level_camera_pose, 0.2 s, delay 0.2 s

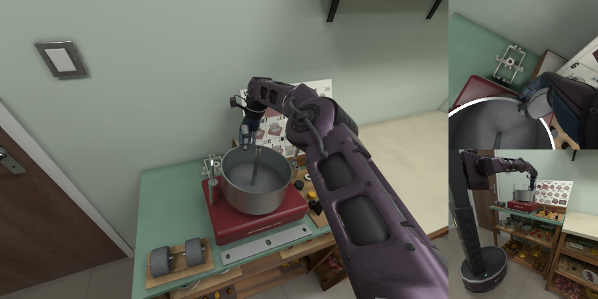R 67 383 464, -9 77 -63, -12 62 77, 6, tips 10 33 102, 18 48 105, 4 55 106, -10 54 103, -23 46 91. Base. Head -2 40. Camera 1409, 0 64 77, 100 0 0
R517596366491577437488562577006t500500500i500500500m500500500r500500500l500500500 B500500500 E500500

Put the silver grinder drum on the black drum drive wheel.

R517595367492577437489563577000t507530481i498480490m500488495r501496499
